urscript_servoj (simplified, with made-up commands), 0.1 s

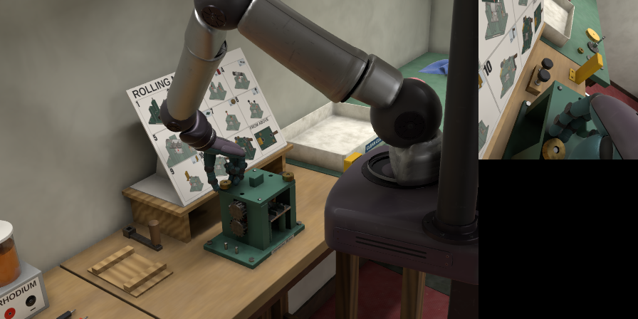R joints -23 55 -32 95 -11 49 119, 502 -110 157, 0 0 -100, -36 -93 0, 34, tips 15 22 125, 24 71 125, 6 71 125, -10 40 66, -22 39 59. Torso joints 860. Camera -195 950 798, 48 -77 -42, -86 -50 -6
servoj([-0.4086, 0.9602, -0.5609, 1.6647, -0.1878, 0.8630, 2.0827])
rq_move(165)
set_thumb([0.015, 0.022, 0.125])
set_index([0.024, 0.071, 0.125])
set_middle([0.006, 0.071, 0.125])
set_ring([-0.010, 0.040, 0.066])
set_little([-0.022, 0.039, 0.059])
set_torso([0.860])

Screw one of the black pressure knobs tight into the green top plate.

servoj([-0.4124, 0.9431, -0.5656, 1.6678, -0.1908, 0.8751, 2.0771])
set_middle([0.006, 0.072, 0.125])
set_ring([-0.010, 0.040, 0.065])
set_little([-0.021, 0.039, 0.059])
